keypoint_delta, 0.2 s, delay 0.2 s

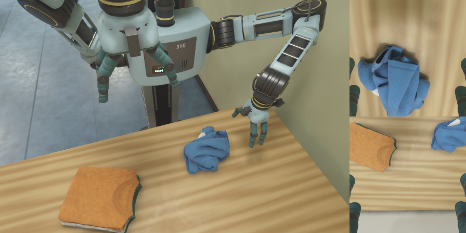R -65 250 268, 0 100 0, 95 0 30, 112, tips 19 -66 131, 19 66 131, -19 66 131, -19 -66 131. L 269 584 391, 0 100 0, 27 0 -96, 112, tips 19 66 131, 19 -66 131, -19 -66 131, -19 66 131. Base. Camera 1567, 1 80 60, 100 -1 0

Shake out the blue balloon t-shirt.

R500500500500500500500500501 L499520500515500504486500494
